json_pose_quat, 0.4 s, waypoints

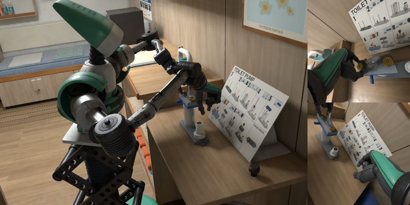R 490 -142 1043, 0 -1 -100, 65 76 -1, 10, tips 15 29 124, 15 65 125, 7 43 74, -10 40 66, -22 39 59. L 408 180 988, 0 -1 -100, -77 -64 0, 15, tips 15 -27 123, 15 -67 125, 7 -45 69, -10 -41 62, -21 -41 56. Base. Camera 434 -1132 1550, -13 90 -42, 99 9 -10
{"right": {"position": [0.490, -0.142, 1.043], "rotation": [0.000, 0.344, 0.939, -0.003], "gripper": 0.010, "thumb": [0.015, 0.029, 0.124], "index": [0.015, 0.065, 0.125], "middle": [0.007, 0.043, 0.074], "ring": [-0.010, 0.040, 0.066], "little": [-0.022, 0.039, 0.059]}, "left": {"position": [0.408, 0.180, 0.988], "rotation": [0.004, 0.904, -0.427, 0.004], "gripper": 0.015, "thumb": [0.015, -0.027, 0.123], "index": [0.015, -0.067, 0.125], "middle": [0.007, -0.045, 0.069], "ring": [-0.010, -0.041, 0.062], "little": [-0.021, -0.041, 0.056]}, "base": [0.000, 0.000, 0.000]}

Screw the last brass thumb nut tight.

{"right": {"rotation": [0.002, 0.347, 0.938, 0.001], "middle": [0.006, 0.043, 0.073]}, "left": {"gripper": 0.000, "thumb": [0.012, -0.041, 0.122], "index": [0.018, -0.054, 0.122], "middle": [0.007, -0.045, 0.068], "ring": [-0.010, -0.041, 0.060], "little": [-0.021, -0.041, 0.055]}, "base": [0.000, 0.000, -0.001]}
